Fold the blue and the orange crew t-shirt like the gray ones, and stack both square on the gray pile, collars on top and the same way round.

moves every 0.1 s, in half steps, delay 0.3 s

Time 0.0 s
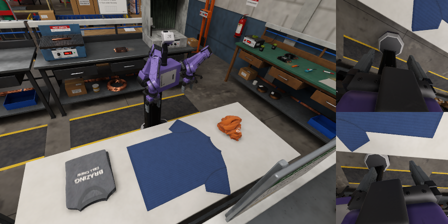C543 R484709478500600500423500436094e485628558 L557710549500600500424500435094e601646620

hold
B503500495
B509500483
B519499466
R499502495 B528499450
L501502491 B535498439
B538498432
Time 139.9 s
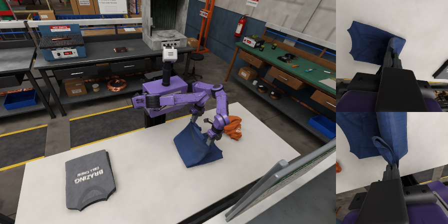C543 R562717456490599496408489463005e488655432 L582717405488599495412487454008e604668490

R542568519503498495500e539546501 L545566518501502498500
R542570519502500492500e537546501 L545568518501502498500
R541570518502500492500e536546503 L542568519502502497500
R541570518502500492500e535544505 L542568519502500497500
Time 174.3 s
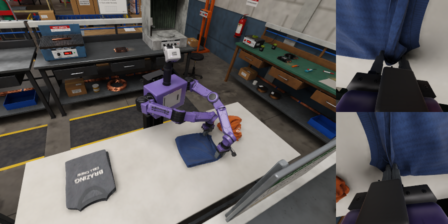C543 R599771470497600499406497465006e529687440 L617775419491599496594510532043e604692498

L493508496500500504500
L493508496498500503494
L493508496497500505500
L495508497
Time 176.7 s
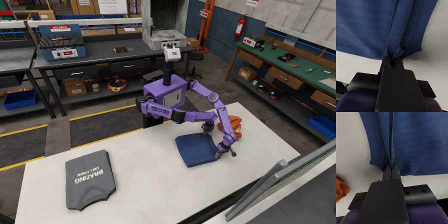C543 R599771471497600498406496465006e529687440 L614775418482598491593520531014e606694499

L494510499
L494510499501500503500
L497510498501500503500
hold
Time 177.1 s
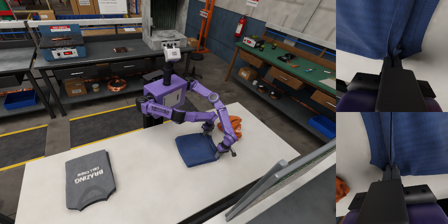C543 R599771471497600498406496465006e529687440 L614775417479597490592523531009e606694500

hold
L496508500
R497496498e495500492 L494502499501500498500
R491488495e495494490 L490494497502500497500
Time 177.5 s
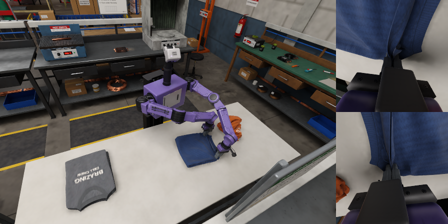C543 R599771471497600498406496465006e529687440 L613775417478597490592524531009e606695500

R484478492e488486481 L484482495504500493500e490474494
R477470491 L479470492503502490500e486464492
R474464489 L476458493505502489500
R471462490 L476454493505500489500
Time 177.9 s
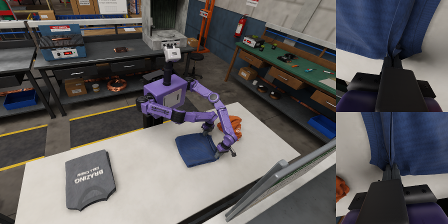C543 R598771470497600498406496465006e528687439 L613774417479597490592523531009e606694500

R471462490 L476452493506500487500
R473464491 L478454494505500489500
R476468490 L480460495506500490500
R479474492 L484468495
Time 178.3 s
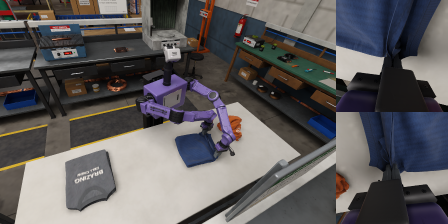C543 R594765469497600499406497465006e525683435 L609768416484598493593517531008e604689498

R487482494 L489480495503500495500
hold
L498496499
hold
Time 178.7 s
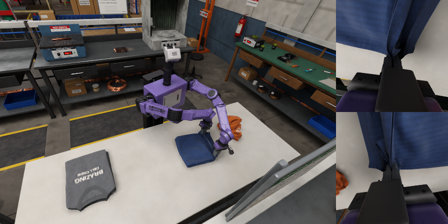C543 R591760467497600499406497465006e522678432 L606762415489599495594512532008e601684497

hold
hold
hold
hold
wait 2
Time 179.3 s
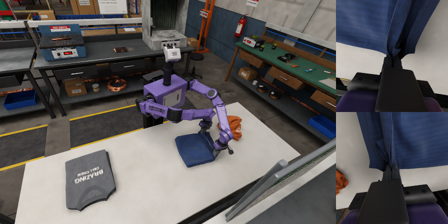C543 R590760467497600499406496465006e521677432 L606762415490599496594511532008e600683497

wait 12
R494490499500498500500 L496490500501498498500
R486478496499496497500e483486485 L491478499501496498500
R475462494500494496500e468480471 L482460499502494497500
R466448491502492492500e458470465 L478446498503492495500
R461440488504490493500e450464463 L475438499504490493500
R460434489504490493500e446460465 L477434500504490493500
R460434489504490493500e447462468 L479432504504488493500
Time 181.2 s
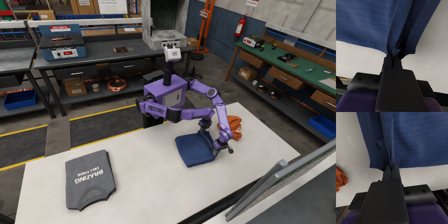C543 R588756466498600499407498463006e519676430 L605758414491600496594510534008e600681497

R462432493502488492500e448466471 L485432505503488495500
R462432493503488495500 L488432509503486495500
R464430494502486497500 L492434509503486495500
R465430493501486498500 L493434512502484497500
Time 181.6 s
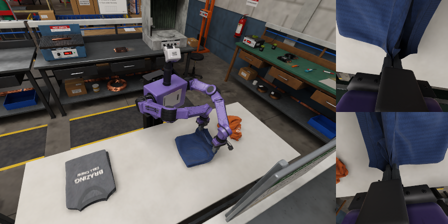C543 R582747465503600501409503458006e512670424 L601748414495600498592506539008e597675497

R466430494500486500500e460470489 L494434513502484497500
R467428496500484500500e460472492 L495434516502482497500
R466428498499484502500e462474493 L498434515502482497500
R468428499498484499500e463472496 L499434518504482498500
